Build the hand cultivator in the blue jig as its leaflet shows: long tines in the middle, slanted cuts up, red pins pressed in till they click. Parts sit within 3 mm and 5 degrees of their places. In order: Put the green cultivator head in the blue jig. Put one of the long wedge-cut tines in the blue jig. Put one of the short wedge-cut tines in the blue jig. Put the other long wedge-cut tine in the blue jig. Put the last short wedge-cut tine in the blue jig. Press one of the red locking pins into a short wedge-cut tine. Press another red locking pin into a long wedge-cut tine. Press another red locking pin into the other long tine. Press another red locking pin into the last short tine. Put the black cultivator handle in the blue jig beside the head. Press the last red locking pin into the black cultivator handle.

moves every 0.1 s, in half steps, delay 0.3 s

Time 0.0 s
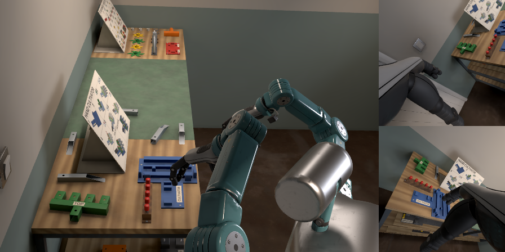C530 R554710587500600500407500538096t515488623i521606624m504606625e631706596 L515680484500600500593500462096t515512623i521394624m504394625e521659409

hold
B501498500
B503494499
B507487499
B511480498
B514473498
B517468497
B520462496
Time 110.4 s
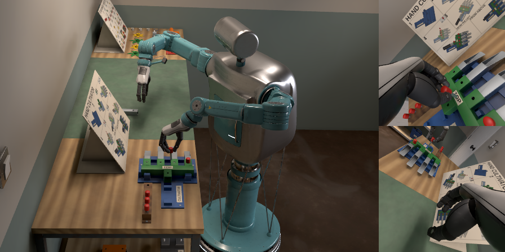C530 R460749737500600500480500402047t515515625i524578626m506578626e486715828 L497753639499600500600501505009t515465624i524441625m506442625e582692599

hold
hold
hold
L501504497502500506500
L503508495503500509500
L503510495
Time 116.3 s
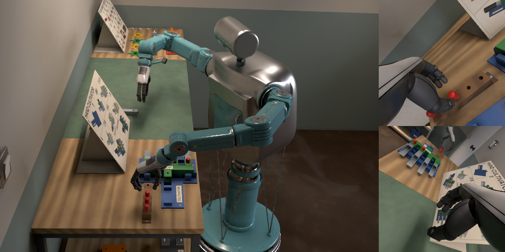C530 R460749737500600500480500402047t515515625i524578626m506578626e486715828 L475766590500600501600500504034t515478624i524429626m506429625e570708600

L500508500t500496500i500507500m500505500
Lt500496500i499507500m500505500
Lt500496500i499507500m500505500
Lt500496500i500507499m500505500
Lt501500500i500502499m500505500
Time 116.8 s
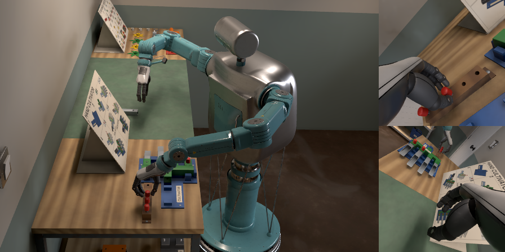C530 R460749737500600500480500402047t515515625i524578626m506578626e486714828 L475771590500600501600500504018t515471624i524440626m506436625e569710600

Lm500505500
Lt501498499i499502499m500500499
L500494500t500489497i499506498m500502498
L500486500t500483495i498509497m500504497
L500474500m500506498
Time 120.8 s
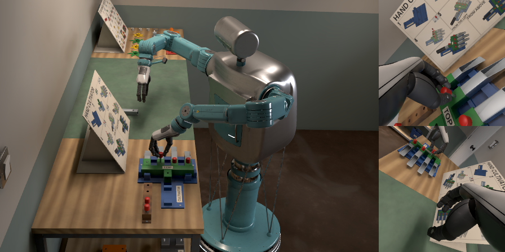C530 R460749737500600500480500402047t515515625i524578626m506578626e486714828 L484763641496600500600504504008t514467624i525445625m506442625e569694603

L501530497t505472488i497516493m500513493
L501534497t505471488m500514493
L499528498
L500520500
hold
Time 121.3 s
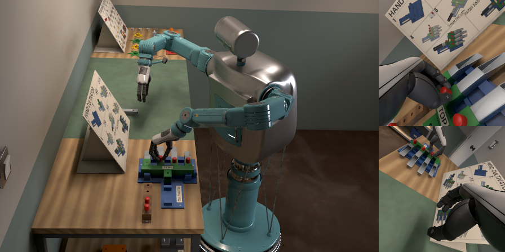C530 R460749737500600500480500402047t515515625i524578626m506578626e486714828 L485768641496600500600504504007t515466624i526446625m507442625e568696603

hold
L501508497
L501502497t506470487
L499498498
L500496500
Lt505473489i495513494m498514493
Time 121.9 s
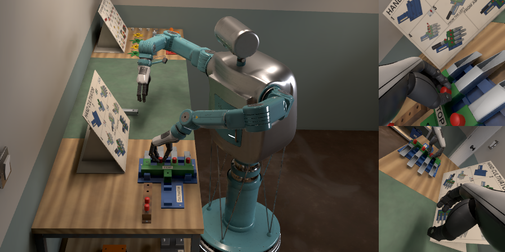C530 R460749738500600500480500402047t515515625i524578626m506578626e486715828 L485769641496600500600504504007t514467624i526446625m507442625e568697603

Lt505478492i495511495m498512494
Lt506475490i495513494m498513493
Lt506472488i495515493m499514492
L499498498t505477491i497512495m500511494
L499500498t501492498i499504499m500504499
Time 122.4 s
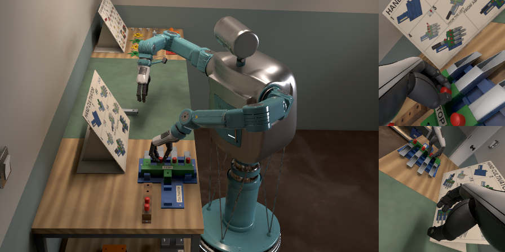C530 R460749737500600500480500402047t515515625i524578626m506578626e486715828 L485769641497600500600503504008t515467624i525445625m506442625e568696603

Lt499500500i500499500m499499500
L500502500t499501500m499498500
L500498500t500502500i499498500m500498500
L500480500t500502500i500498500m500497500
L500458494t500505500i500493500m500494500
L495450468t500511499i500486499m500489500e522470501
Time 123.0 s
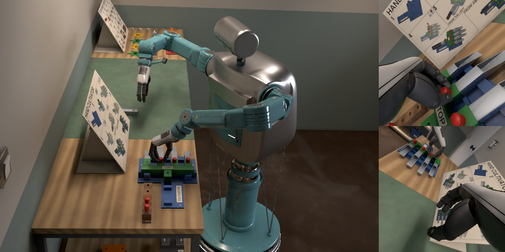C530 R460749737500600500480500402047t515515625i524578626m506578626e486714828 L485769641497600500600503504012t514469624i525444626m506441625e568696603

L492456437t501510500i499485500m500489500
L488476407499500498500t501506500i499490500
L486496389
L483506381501500497500
L483508379
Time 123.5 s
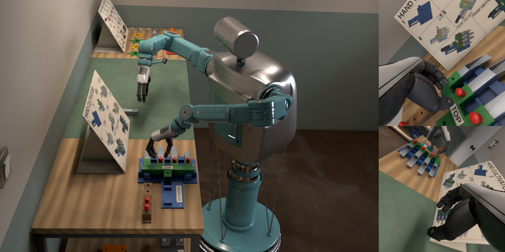C530 R460749737500600500480500402047t515515625i524578626m506578626e486715828 L483759632497600500600503504035t515479624i524429626m506429625e573692602

L483506379499500498500
L486508382
L486508389499500498500e475532502
L486512397e467532507
L488518426
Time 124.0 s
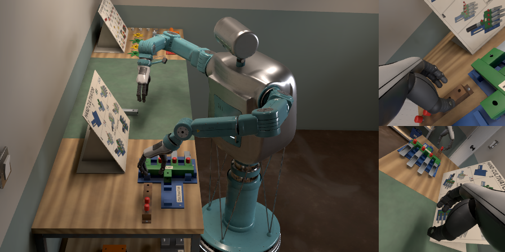C530 R460749737500600500480500402047t515515625i524578626m506578626e486715828 L479760601499600501600501505038t515480624i524427626m506427625e574702599

L493524454
L497514478
L499504492
L500500500
hold
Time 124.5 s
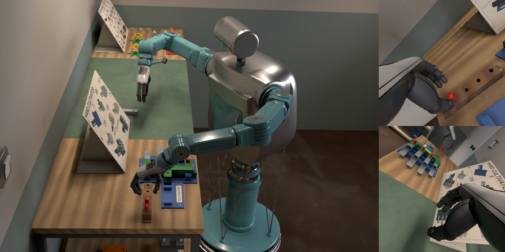C530 R460749737500600500480500402047t515515625i524578626m506578626e486714828 L476764581500600501600500505038t515480624i524427626m506427625e568709600

L500502500t500496500i500504500m500503500
L500514500t500494500i500506500m500505500
L500526500i500506500
L500532500t500495500i500506500m500505500
L500530500t500496500i500506500m500505500
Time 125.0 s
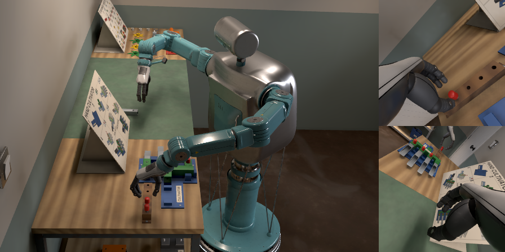C530 R460749737500600500480500402047t515515625i524578626m506578626e486714828 L476765580500600500600500505034t515478624i524429626m506428625e568709600

L500520500t500496500i500506500m500505500
Lt500496500i500506500m500505500
Lt500496500i500506500m500505500
Lt500496500i500506500m500505500
Lt500498500m500505500
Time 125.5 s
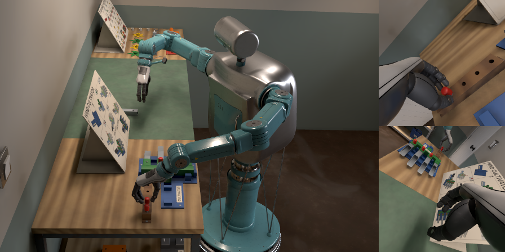C530 R460749737500600500480500402047t515515625i524578626m506578626e486714828 L476771580500600500600500505019t515471624i524438626m506436625e568712600

Lt500501500i499501499m500505500
L500500500m500505500
L500494500t500497499i499503499m500500499
L500488500t501488497i499507498m500502498
L500476500t501482495i499509498m500504497
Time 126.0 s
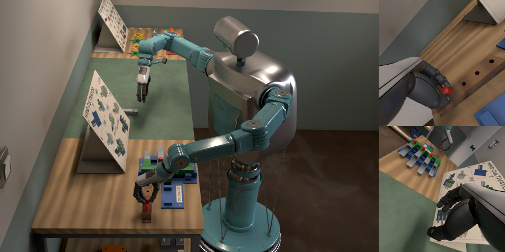C530 R460749737500600500480500402047t515515625i524578626m506578626e486714828 L476771580500600500600500505012t515471625i524443626m506443626e568712600

L500462500m500506497
L499434504t502485496i498509497e501462502
L499416515
L496428550
L493458587
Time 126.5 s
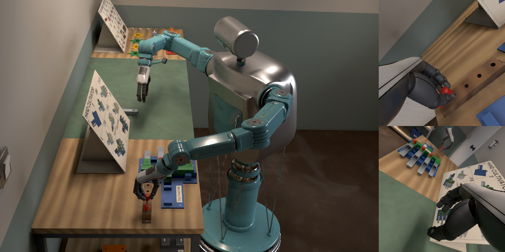C530 R460749737500600500480500402047t515515625i524578626m506578626e486715828 L476765581500600500600500505009t514468624i525443626m506443625e568708600

L492484608t503484495i498510497m499507497
L490494613t503482494i498511496m499508497e499460511
L490500615t503480493i497512495m499509496e489460516
L491500617m500508496e478462522
L491500617
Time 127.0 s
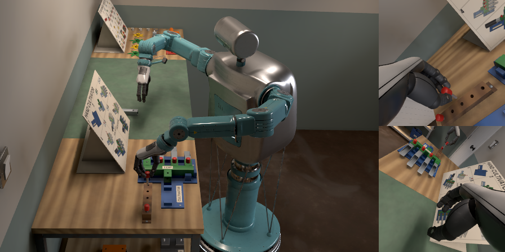C530 R460749737500600500480500402047t515515625i524578626m506578626e486715828 L474752599500600500600500505009t514468624i525444626m506444625e570697602

L492502614t504480493
L491506606
L491514594e464480531
L495526561
L499532528
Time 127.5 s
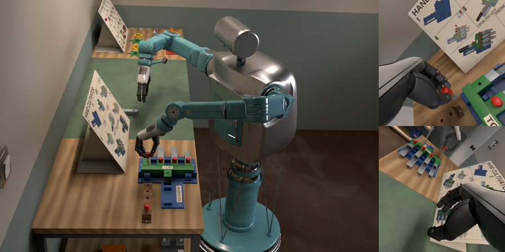C530 R460749737500600500480500402047t515515625i524578626m506578626e486714828 L472752630500600500600500505008t515467624i525444626m506444625e563689608

L500524506
hold
hold
hold
L501502496502500506500
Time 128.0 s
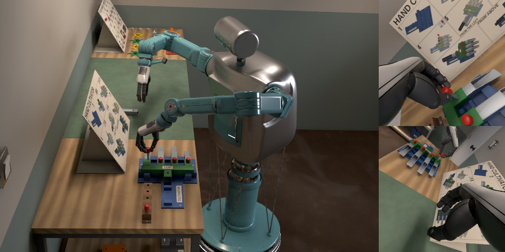C530 R460749737500600500480500402047t515515625i524578626m506578626e486714828 L472758641500600500600500505008t515467624i525444626m506444625e559688611

L500504494501500510500
L501506496
L497506497
L495508497
L495510497
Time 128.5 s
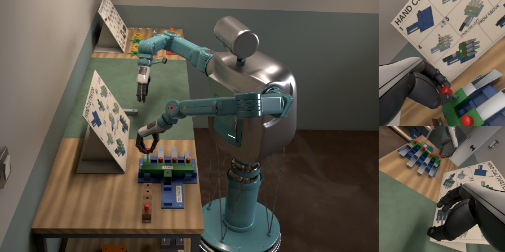C530 R460749737500600500480500402047t515515625i524578626m506578626e486714828 L471758640495600501600505505008t515467624i525444626m506444625e561689610

L499510498
L503510501
hold
L500502500
hold
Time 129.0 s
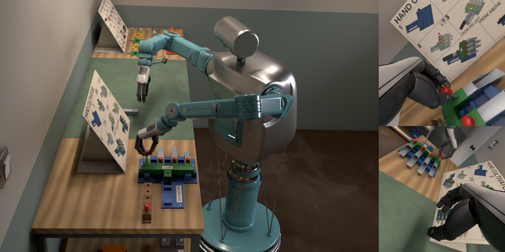C530 R460749737500600500480500402047t515515625i524578626m506578626e486714828 L471761640495600501600505505008t515467624i525444626m506444625e560691610

hold
L500510500t505473489i496517493m499512494
L500520500t505470487m499513493
L500526500i495518492
L500528500e492512501
L500530500t506471488e496510499
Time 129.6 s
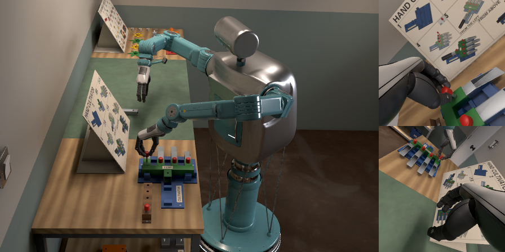C530 R460749737500600500480500402047t515515625i524578626m506578626e486714828 L471763640495600501600505505007t515467624i526444626m506444625e559692610

L502530499e496510499
L502534499e494512500
L499532498t503471487i496517492
L500522500
hold
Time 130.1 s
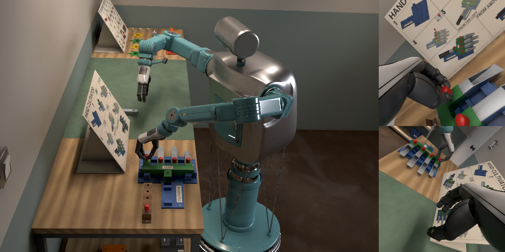C530 R460749738500600500480500402047t515515625i524578626m506578626e486715828 L471767640494600501600505505007t515466624i525443626m506445624e558694610

hold
L500506500
L500500500
L499498498t505471487i493515494m499513493
L499496498
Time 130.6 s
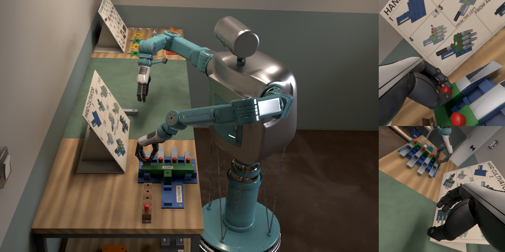C530 R460749737500600500480500402047t515515625i524578626m506578626e486715828 L471769640495600501600505505006t514466624i527445625m506444625e558694610

L499496498
hold
Lt506472488i497519492
hold
R497502503t500499500i500502500m500502500 Lt504478492i496514495m501510495
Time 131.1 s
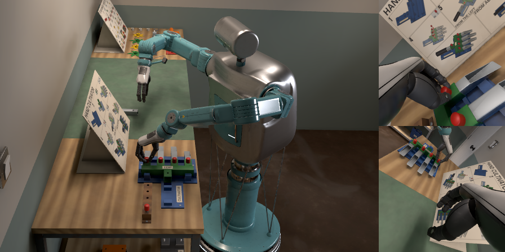C530 R460749737500600500480500402047t515515625i524578626m506578626e486715828 L471769640495600501600504504007t514466623i523443626m504445624e558694610

R486506520500498500500t500498500 L498498501t500493498i495504499m501500500
R469512540500496500500 L496500501t499502500i496498500m499495502
R450518563500492500500 Lt498502500i498499499m499493502
R434522581500492500500 L497498499t498502500i499499499m499493502
R426524593500490500500 L500478500t499502499i499498499m500494501
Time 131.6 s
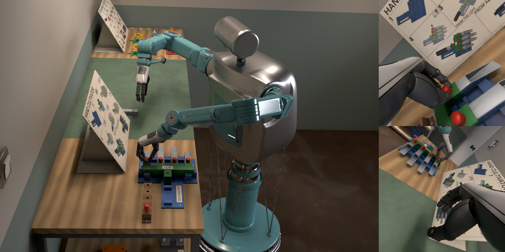C530 R457750742500600500482500402050t515514625i524579626m506580626e488715830 L471768640495600501600505505006t515466624i526441627m504449622e558694610

R425526597502490499500 L500456500t500505500i500494500m500493501
R425526597502490499500e498506501 L500448500t501511500i498488499m501488501
R422526596501490502500e489508493 L500456500t501511501i499488500m502487501e509472503
R416528588501488502500 L500474500t501507500
R413528567503488501500 Lm502495500
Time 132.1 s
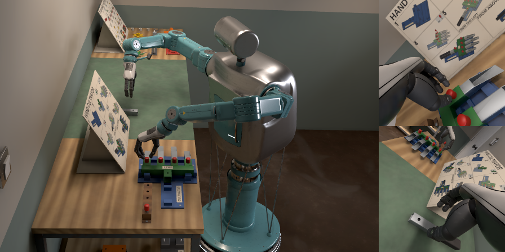C530 R439757766501600500490500400051t515514625i524579626m506580626e493716833 L471761640495600501600505505022t514473624i524435626m503437625e560691610

R432526500503490501500
R455520429503494501500
R481520394 Lt500500501
R497526398
R502536432
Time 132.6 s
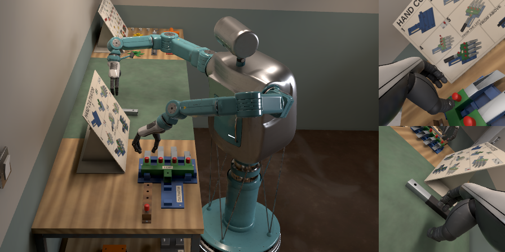C530 R420763772500600500499500400051t515514625i524579626m506580626e482716824 L471758640495600501600505505037t515480624i523427626m506428625e560688610

R503540465
R502526489
R501510496
hold
R500500500
